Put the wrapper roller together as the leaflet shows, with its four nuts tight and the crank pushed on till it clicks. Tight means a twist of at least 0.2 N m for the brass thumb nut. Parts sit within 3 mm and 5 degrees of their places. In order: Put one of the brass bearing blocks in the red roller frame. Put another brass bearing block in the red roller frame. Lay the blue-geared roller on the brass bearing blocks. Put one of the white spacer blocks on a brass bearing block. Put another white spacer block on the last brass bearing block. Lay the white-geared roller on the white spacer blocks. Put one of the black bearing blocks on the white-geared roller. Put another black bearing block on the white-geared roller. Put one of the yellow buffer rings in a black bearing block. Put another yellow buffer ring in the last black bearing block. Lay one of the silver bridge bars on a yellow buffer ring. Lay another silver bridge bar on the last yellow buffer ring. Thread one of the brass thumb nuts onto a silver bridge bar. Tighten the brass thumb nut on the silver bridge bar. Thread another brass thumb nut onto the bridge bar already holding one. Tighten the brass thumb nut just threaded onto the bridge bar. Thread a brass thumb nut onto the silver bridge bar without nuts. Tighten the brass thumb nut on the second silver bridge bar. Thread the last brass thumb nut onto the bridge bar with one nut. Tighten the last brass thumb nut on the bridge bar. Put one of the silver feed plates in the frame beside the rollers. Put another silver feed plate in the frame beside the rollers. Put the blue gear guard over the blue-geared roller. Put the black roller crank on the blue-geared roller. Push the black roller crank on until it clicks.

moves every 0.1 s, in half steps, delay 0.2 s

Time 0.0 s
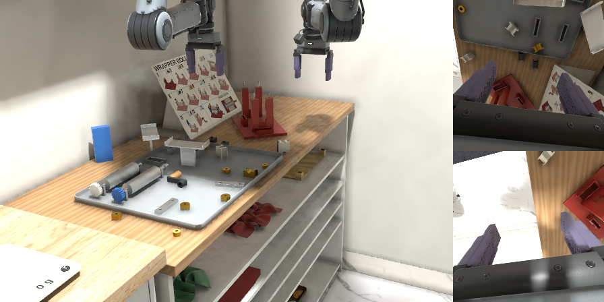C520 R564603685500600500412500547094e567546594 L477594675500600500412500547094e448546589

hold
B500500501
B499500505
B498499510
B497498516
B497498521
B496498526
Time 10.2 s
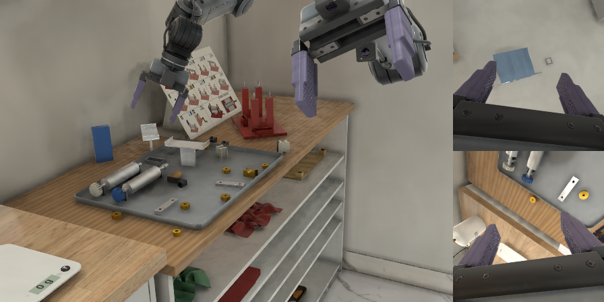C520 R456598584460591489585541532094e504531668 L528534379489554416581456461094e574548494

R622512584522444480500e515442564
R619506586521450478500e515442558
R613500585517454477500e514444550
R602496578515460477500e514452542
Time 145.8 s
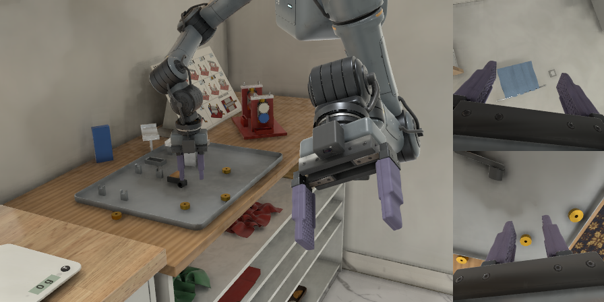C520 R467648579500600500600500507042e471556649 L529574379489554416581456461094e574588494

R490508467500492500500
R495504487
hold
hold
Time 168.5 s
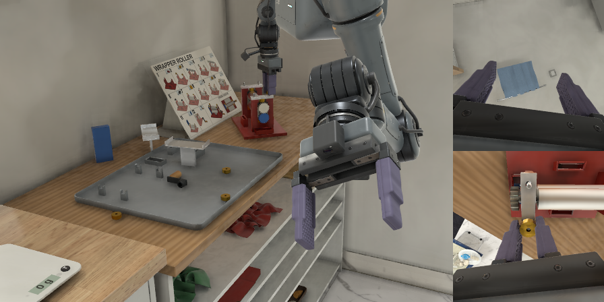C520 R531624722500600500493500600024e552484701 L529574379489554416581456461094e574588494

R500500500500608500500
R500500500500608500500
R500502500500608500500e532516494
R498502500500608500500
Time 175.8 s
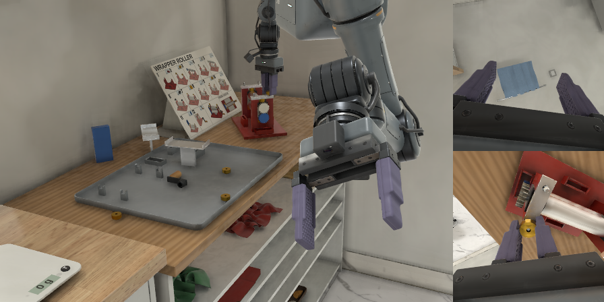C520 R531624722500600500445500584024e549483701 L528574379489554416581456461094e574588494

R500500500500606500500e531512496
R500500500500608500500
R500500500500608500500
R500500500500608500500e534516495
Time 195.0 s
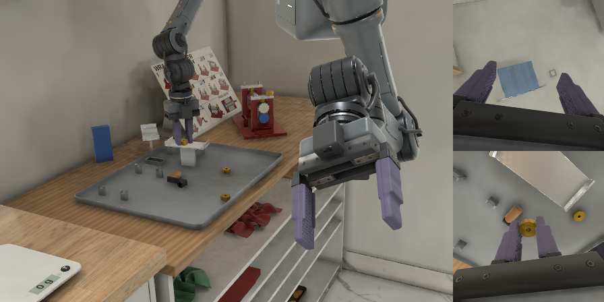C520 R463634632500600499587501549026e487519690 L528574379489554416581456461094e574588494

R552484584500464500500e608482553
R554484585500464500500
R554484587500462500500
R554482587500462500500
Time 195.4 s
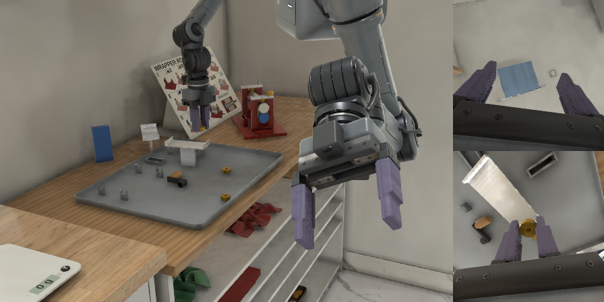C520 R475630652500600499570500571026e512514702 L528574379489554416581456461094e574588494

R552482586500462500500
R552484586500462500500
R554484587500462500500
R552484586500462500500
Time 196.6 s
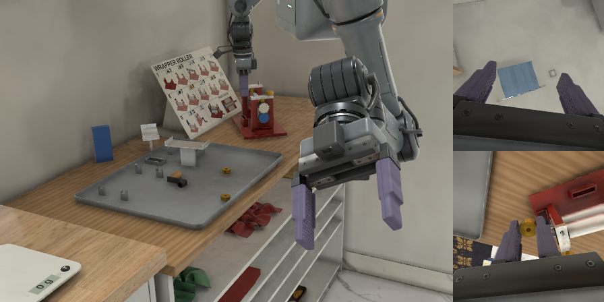C520 R510619709500600499491501600026e565498700 L528574379489554416581456461094e574588494

R516510530502488500500
R510518512500494498500
R502512502
R500504502
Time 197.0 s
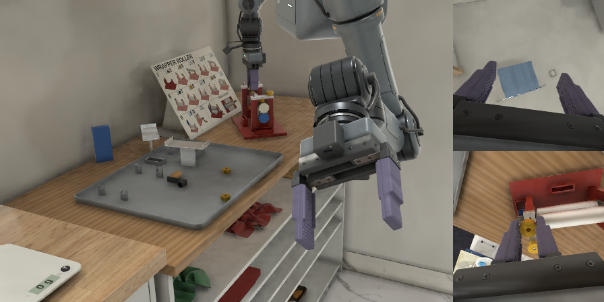C520 R517620719501600500476500597026e565497700 L529574379489554416581456461094e574588494

hold
hold
R498506498500500502500
R498512498
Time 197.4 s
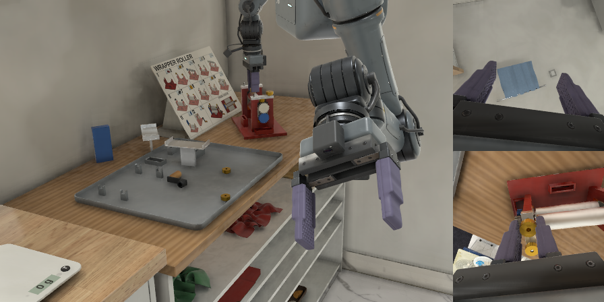C520 R517620719501600500476500597026e564497700 L528574379489554416581456461094e574588494

R500514500
R500514500
hold
R500502500
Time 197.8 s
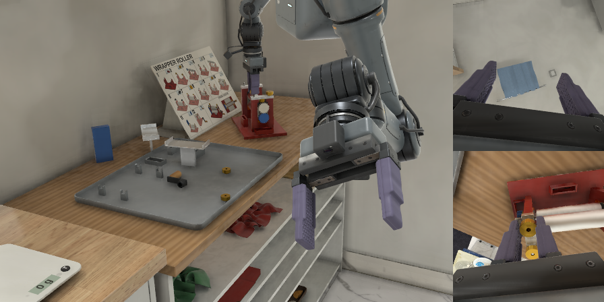C520 R517623719500600500476500597026e563498700 L528574379489554416581456461094e574588494

hold
hold
R498502500500526500500e509510498
R498502500500556500500
R498502500500580500500e519518496
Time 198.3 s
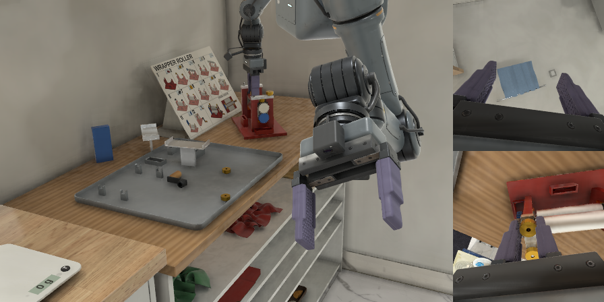C520 R517623719500600500483500599026e564499700 L529574379489554416581456461094e574588494

R498502500500596500500 Le504494501
R498502500500602500500
R498502500500602500500e518526493
R498502498500604500500
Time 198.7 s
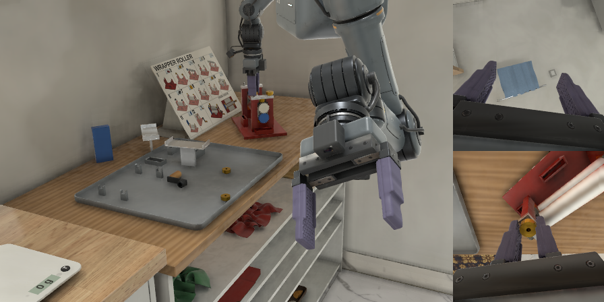C520 R517623719500600500558500582026e568504699 L529574379489554416581456461094e574588494

R498502498502604500500e522532490
R498502498500602500500
R498502498500602500500e516528491
R498502498500604500500
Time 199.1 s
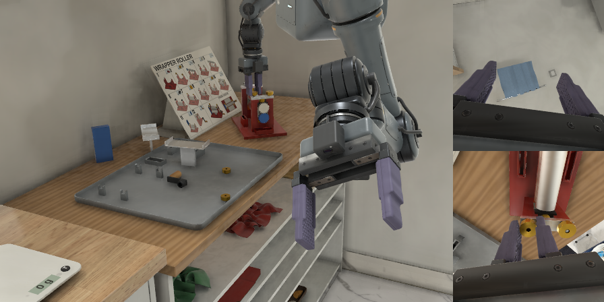C520 R517623719500600500599500516026e572510697 L529574379489554416581456461094e573589494

R498502498500604500500e517532489
R498502498500602500500
R498502498500604500500e513536488
R496502497500604500500
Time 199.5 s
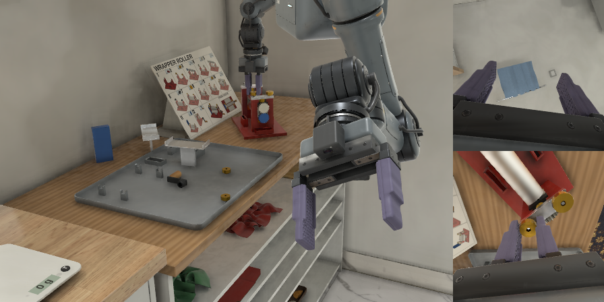C520 R517623719500600500586500450026e575516695 L529574379489554416581456461094e574588494

R496502497500604502500
R496502497500604502500e503512496
R496502499500602500500
R496502499500602500500e498500502
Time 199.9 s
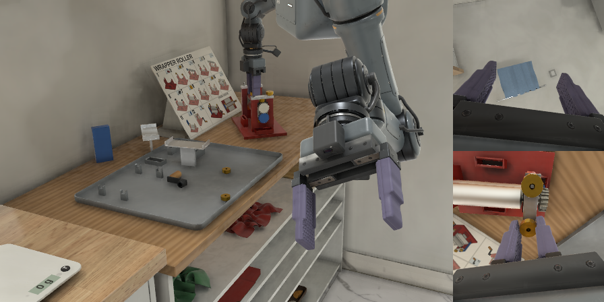C520 R517623719500600500524500403026e577521693 L529574379489554416581456461094e574588494

R496502499500604502500
R496502499500602502500e500500500
R496502499500604502500e500498500
R496502499500604502500e498496502
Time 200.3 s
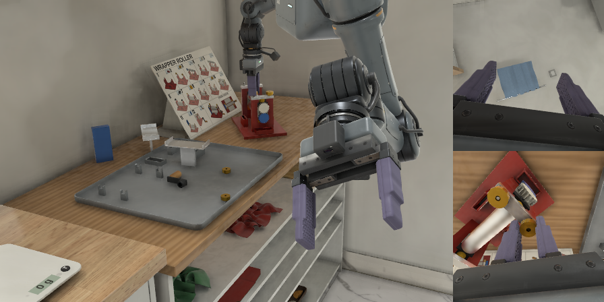C520 R517624719500600500440500420026e577522693 L529574379489554416581456461094e574588494

R496502499500600500500
R498502500500586500500e502504498
R498502500500566502500e502494500
R498502500500538500500
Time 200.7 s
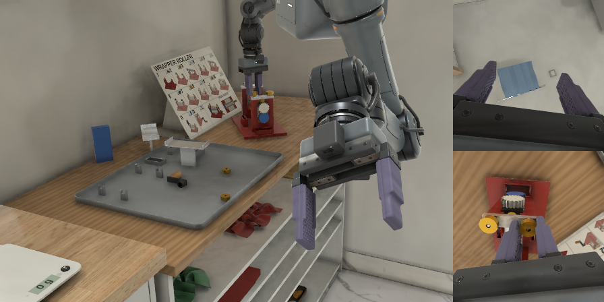C520 R517624719500600500404500471025e577522693 L529574379489554416581456461094e574588494

hold
hold
hold
R498502500500500502515
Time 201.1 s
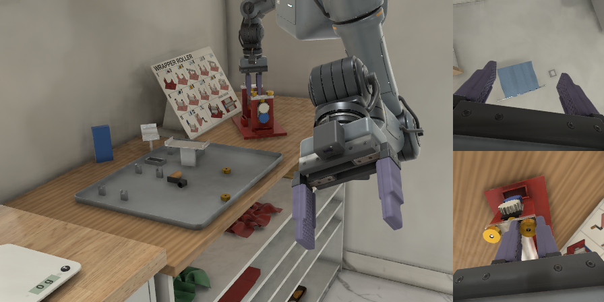C520 R517624719501600500401500488025e576521694 L529574379489554416581456461094e574588494

R498502500500500502508
hold
hold
R498502500500498500500
hold
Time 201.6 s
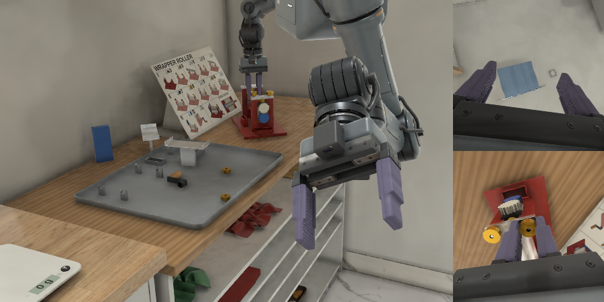C520 R516624719500600500401500488033e577521693 L528574379489554416581456461094e574588494

R502500500500484500500
R502500500500458500500
R500500500500432500500
R500500500500408500500e494476507
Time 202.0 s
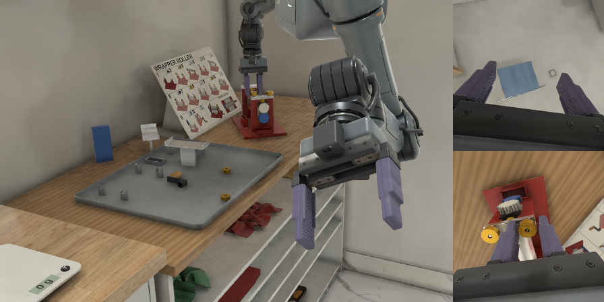C520 R517624719500600500404500473033e576520694 L529574379489554416581456461094e574588494

R498500500500396500500
R500500500500394500500
R500500500500392502500e488468508
R500500500500392502500
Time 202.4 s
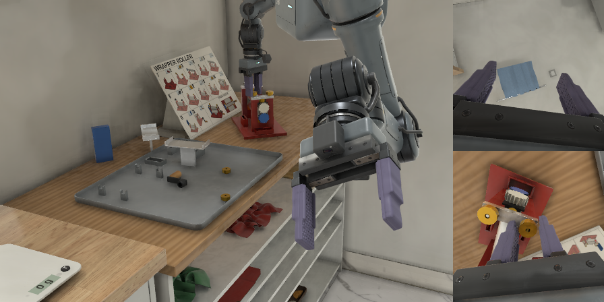C520 R516624719500600500449500414033e573513697 L528574379489554416581456461094e573589494

R502500500500392500500e482470510
R500500500502392500500
R500498500502392500500e484470507
R500500500500392500500 Le500498500
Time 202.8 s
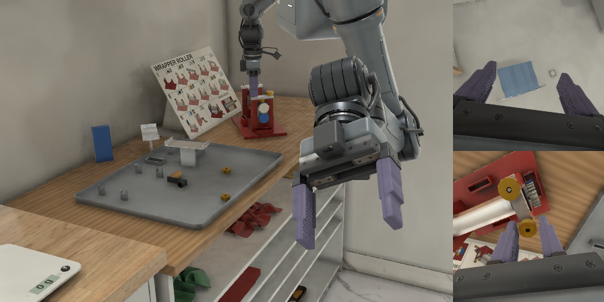C520 R517624719500600500519500402033e569506698 L528574379489554416581456461094e574588494

R500500500500392500500
R500500500500392500500e480476506
R500500500500392500500
R500500500500392500500
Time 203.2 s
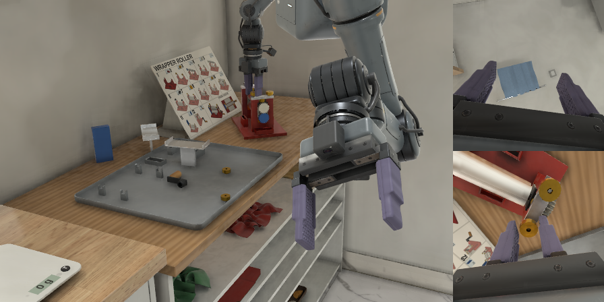C520 R516624719500600500586500449033e565501700 L528574379489554416581456461094e574588494

R500500500500392500500e481482504
R500500502500392502500
R500500500500392500500
R500500500500392500500e477482503
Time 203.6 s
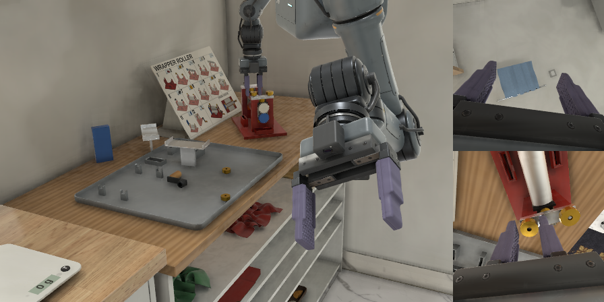C520 R516624719500600500596500529033e560496701 L528574379489554416581456461094e574588494

R500500500500392500500
R500500500500392502500e485484501
R500500500500392502500
R500500500500392500500
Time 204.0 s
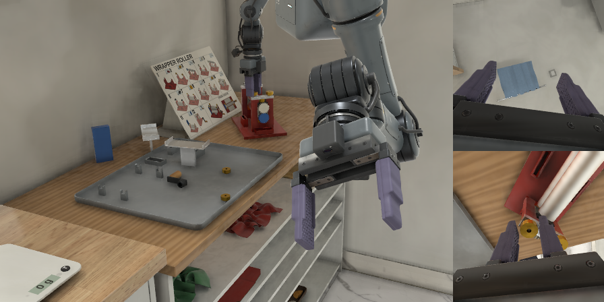C520 R517624719500600500534500594033e555492702 L528574379489554416581456461094e574588494

R500500498500392500500e479490502
R500500500500394500500
R500500500500404500500
R500500500500418500500e490490500
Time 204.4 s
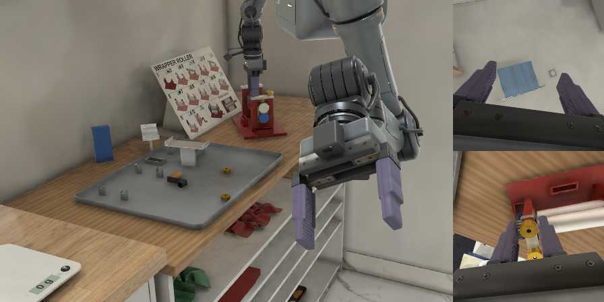C520 R517624719500600500462500593033e550489702 L528574379489554416581456461094e574588494

R500500500500446500500
R502500500500476500500
hold
hold
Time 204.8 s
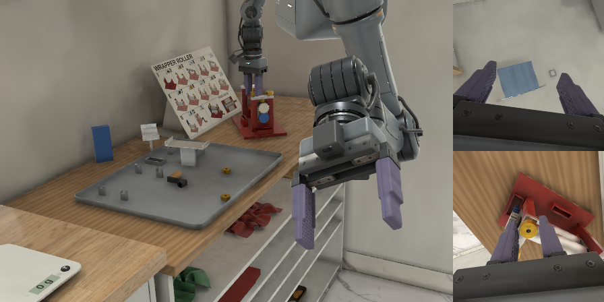C520 R517624719500600500421500561033e548488702 L529574379489554416581456461094e574588494

R500500500500502500467
hold
hold
hold
hold
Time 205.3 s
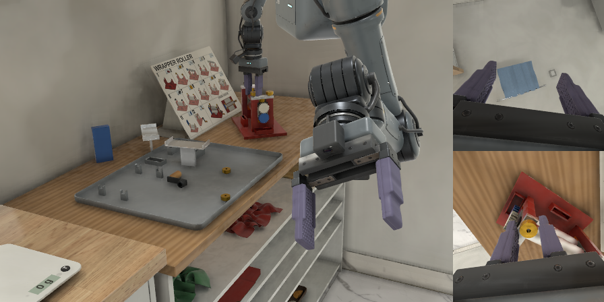C520 R517624719500600500421500561026e548488702 L528574379489554416581456461094e574588494

hold
R500500500500514500500
R500500500500542500500
R500500500500570500500
R500500500500592500500e516510499
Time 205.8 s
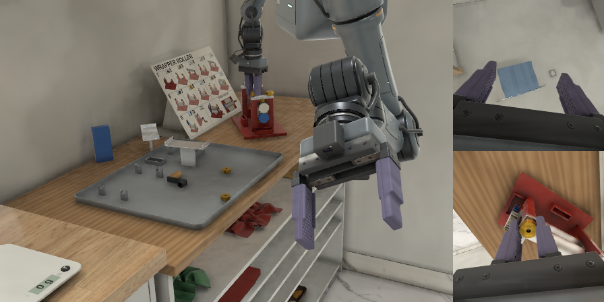C520 R517624719500600500431500572025e549488702 L528574379489554416581456461094e574588494

R500500500500604500500
R500500500500608500500e523516499
R500500500500608500500
R500500500500608500500e521516498
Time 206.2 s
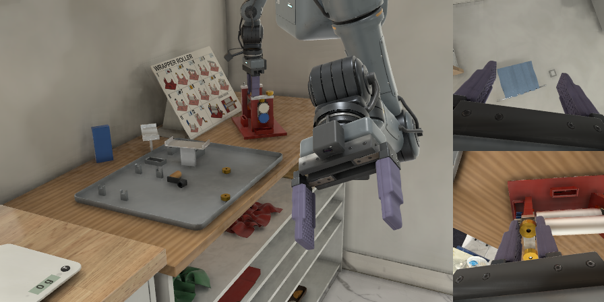C520 R516624719500600500500500600025e553490702 L528574379489554416581456461094e574588494

R500500498500608500500
R500500498500608500500e523518497
R500500498500608500500
R500500498500606500500e523522497
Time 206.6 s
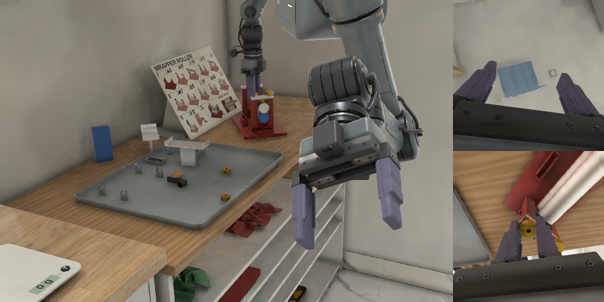C520 R517624719500600500567500574025e558494701 L528574379489554416581456461094e573588494

R498500498498606500500
R498500498498608500500
R498500498500608500500e522522494
R498500498500608500500
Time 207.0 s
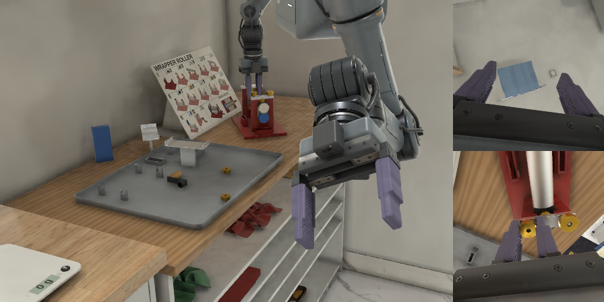C520 R517624719500600500600500501025e562498701 L529574379489554416581456461094e574588494

R498500498500608500500e526526493
R498500500500608500500
R498500500500608500500e522530492
R498500500500608500500
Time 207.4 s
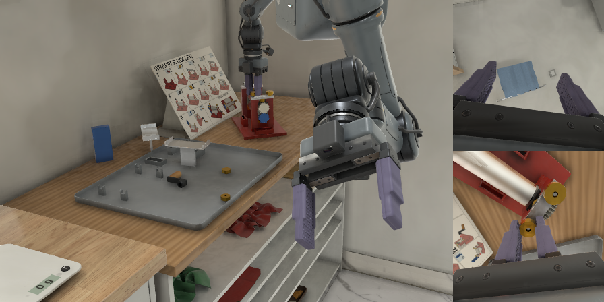C520 R517624719500600500568500427024e567504699 L528573379489554416581456461094e574588494

R498500500500608500500
R498500500500608500500e520530490
R498500500500608502500
R498500500500610502500
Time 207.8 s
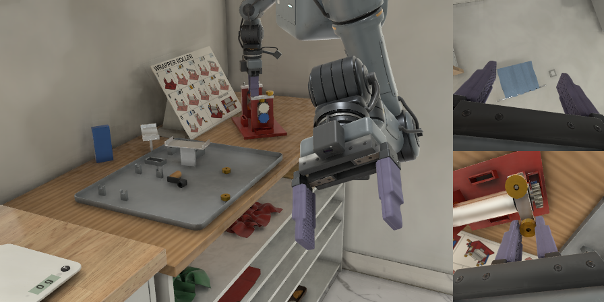C520 R517624719500600500482500402024e572510697 L529574379489554416581456461094e574588494

R498500498500610500500e519534488
R498500498500608500500
R498500498500598500500
R498500498500580500500e510526490
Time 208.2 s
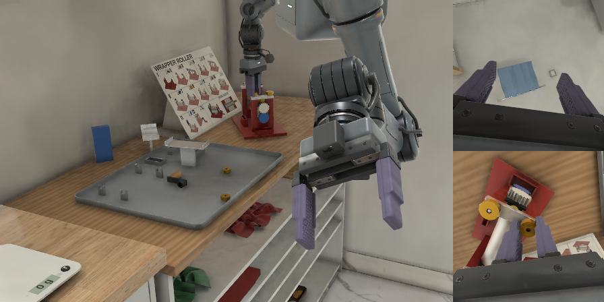C520 R517624719500600500415500448024e575518695 L529574379489554416581456461094e573589494

R498500498500554500500
hold
R498500498500504500500
hold
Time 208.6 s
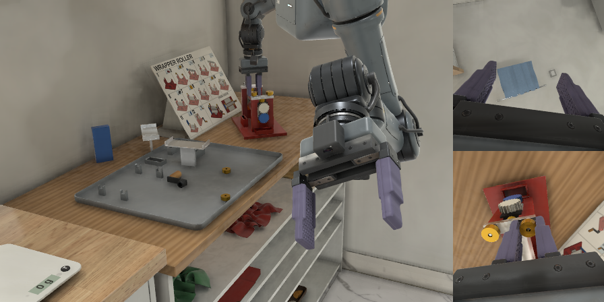C520 R517624719500600500401500487024e577521694 L529574379489554416581456461094e574588494

hold
R498500498500500500514
R498500498500498500509
R498500498500498500500
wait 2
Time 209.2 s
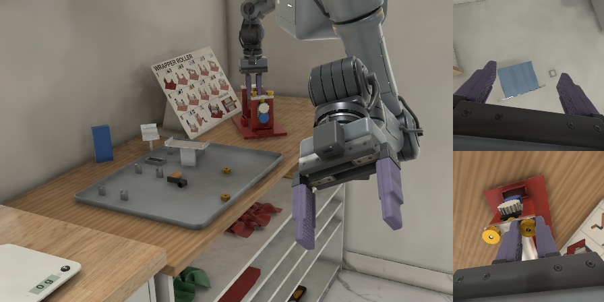C520 R517624719500600500401500488033e577521693 L529574379489554416581456461094e574588494

hold
hold
hold
R500500500500484500500
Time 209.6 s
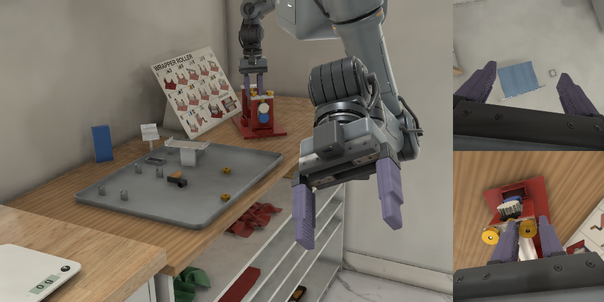C520 R517624719500600500401500487033e577521694 L529574379489554416581456461094e574588494

R500500500500458500500
R500500500500432500500e493484507
R500500500500408500500
R500500500500396500500
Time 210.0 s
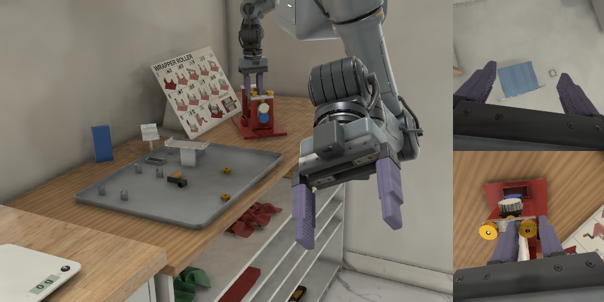C520 R517624719500600500413500450033e576519694 L528574379489554416581456461094e574588494

R500498502500394500500e488468510
R500500502500392500500
R500500500500392500500
R500500500500392500500e482470510
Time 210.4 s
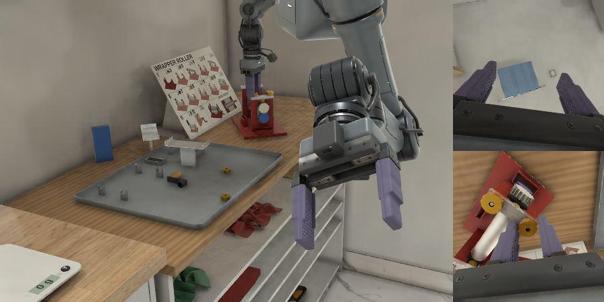C520 R516624719500600500468500405033e572511697 L529574379489554416581456461094e574588494

R500500500500392500500
R500500500500392500500e484474507
R500500500500392500500
R500500500500392500500
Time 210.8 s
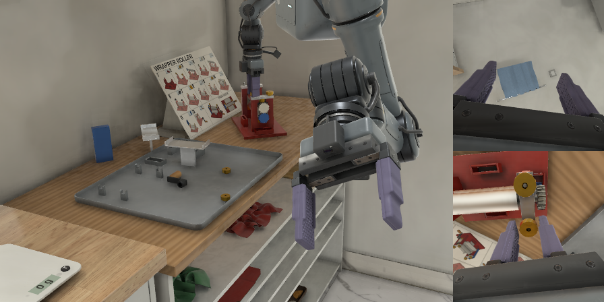C520 R516624719500600500557500418033e568505699 L528574379489554416581456461094e574588494

R500500500500392500500e480476506
R500498500500392500500
R502500500500392500500e481476504
R500500500500392502500
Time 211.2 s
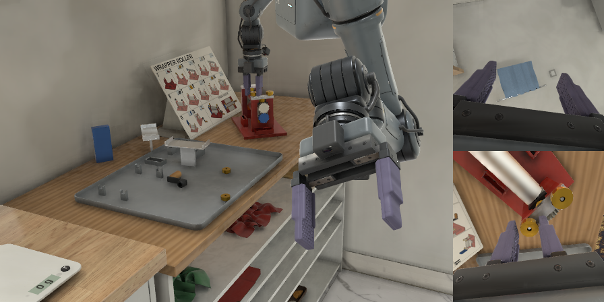C520 R517624719500600500599500487033e563499701 L529574379489554416581456461094e574588494

R500500500500392502500e483482503
R500500500500392500500
R498500500500392500500e479484504
R500500500500392500500
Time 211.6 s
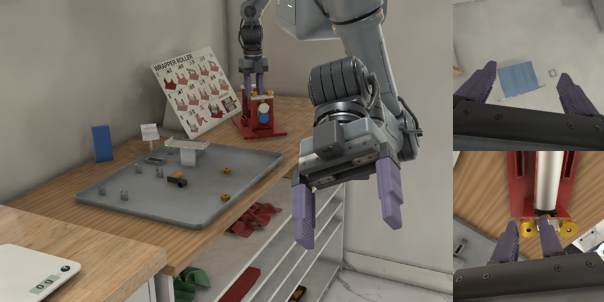C520 R516624719500600500576500565033e558494701 L529574379489554416581456461094e574588494

R500500500500392500500
R500500500500392500500e479484502
R500500500500392502500
R502500500500392500500e485490501
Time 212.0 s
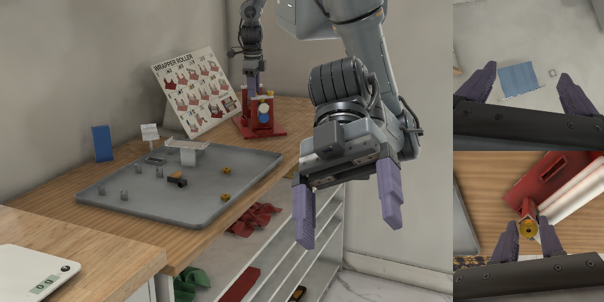C520 R516624719500600500503500600033e553491702 L528574379489554416581456461094e574588494

R500500500500392500500
R498500500500402500500
R500500500500420500500
R500500500500446500500
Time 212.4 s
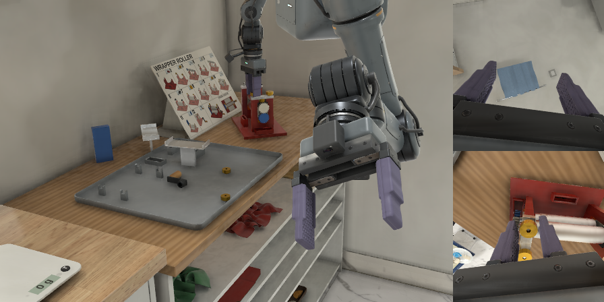C520 R516624719500600500438500579033e549488702 L528574379489554416581456461094e574588494

R502500500500476500500
hold
hold
R500500500500502500467
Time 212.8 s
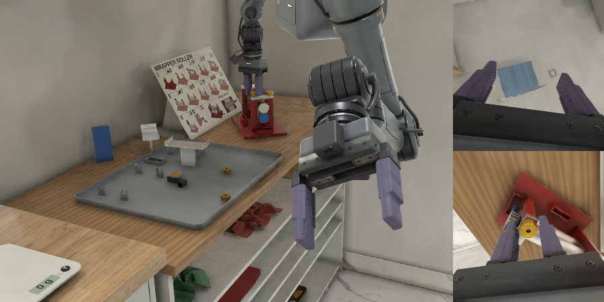C520 R517624719500600500421500561033e547487702 L529574379489554416581456461094e574588494

hold
hold
hold
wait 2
R500498500500514500500e508504500
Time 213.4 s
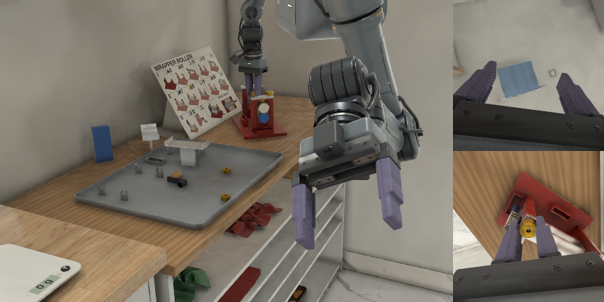C520 R517624719500600500421500561025e547487702 L528574379489554416581456461094e574588494

R500498500500540500500
R500500500500570500500
R500500500500592500500e521510498
R500500500500604500500
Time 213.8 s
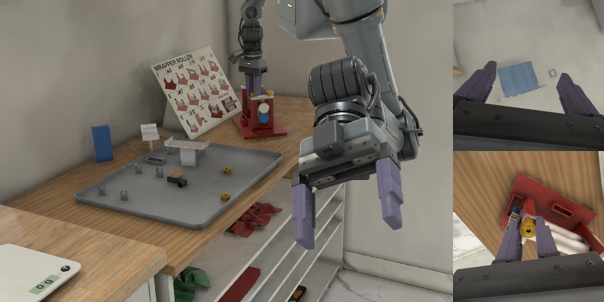C520 R517624719500600500443500582024e549488702 L528574379489554416581456461094e574588494

R500500500500608500500
R500500500500608500500e523514499
R500500500500608500500
R500500500500608500500e525516497
